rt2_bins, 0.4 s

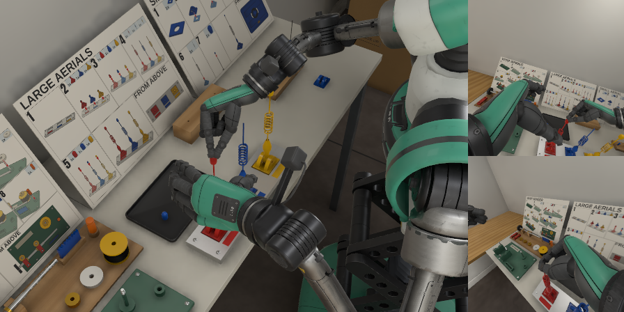R 442 110 270, 1 68 -74, 100 1 2, 0, tips 19 42 124, 21 52 126, 6 44 67, -9 41 60, -21 41 54. L 406 245 372, 21 -80 -57, -98 -14 -17, 96, tips 15 12 123, 21 -106 124, 4 -106 125, -13 -107 122, -28 -104 102. Base. Camera 259 802 1081, 13 -64 -76, -98 -20 0

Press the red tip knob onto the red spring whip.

0 128 128 136 128 128 128 254 127 120 131 127 136 132 128 129 128 127 129 129 129 128 128 128 128 128 128 128 128 0 128 128 128 128 128 128 128 128 128 128 128 128 128 128 128 128 128 128
